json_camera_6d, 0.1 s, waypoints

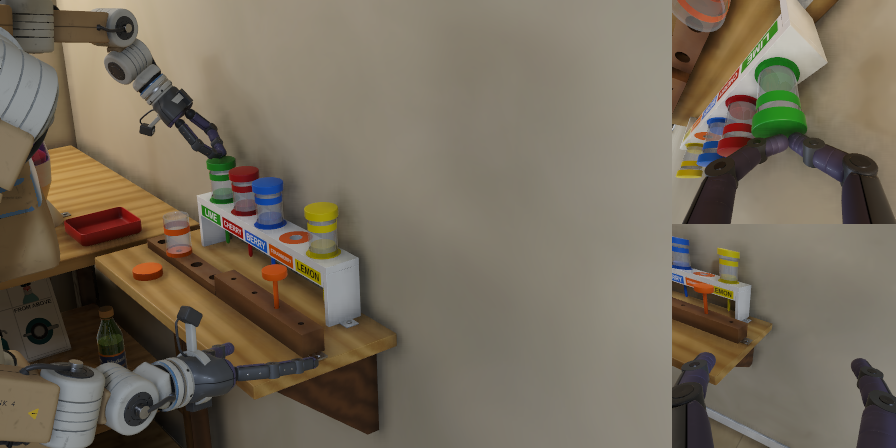R -93 173 1298, 64 -10 76, 77 4 -64, 126, tips 0 -74 146, 0 74 147. L -220 -133 1868, 68 71 18, 18 -40 90, 0, tips 0 12 142, 0 -3 141. Base. Camera 741, -4 -93 -36
{"right": {"position": [-0.093, 0.173, 1.298], "rotation": [-0.031, -0.994, -0.102, 0.769, 0.042, -0.638], "gripper": 0.126, "thumb": [0.000, -0.074, 0.146], "index": [0.000, 0.074, 0.147]}, "left": {"position": [-0.220, -0.133, 1.868], "rotation": [-0.705, 0.583, 0.404, 0.183, -0.400, 0.898], "gripper": 0.000, "thumb": [0.000, 0.012, 0.142], "index": [0.000, -0.003, 0.141]}, "base": [0.000, 0.000, 0.000]}

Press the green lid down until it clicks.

{"right": {"position": [-0.093, 0.172, 1.298], "rotation": [-0.032, -0.994, -0.103, 0.769, 0.042, -0.638], "gripper": 0.126, "thumb": [0.000, -0.074, 0.146], "index": [0.000, 0.074, 0.147]}, "left": {"position": [-0.220, -0.138, 1.855], "rotation": [-0.721, 0.573, 0.389, 0.185, -0.382, 0.905], "gripper": 0.053, "thumb": [0.000, 0.045, 0.146], "index": [0.000, -0.037, 0.147]}, "base": [0.000, 0.000, 0.000]}
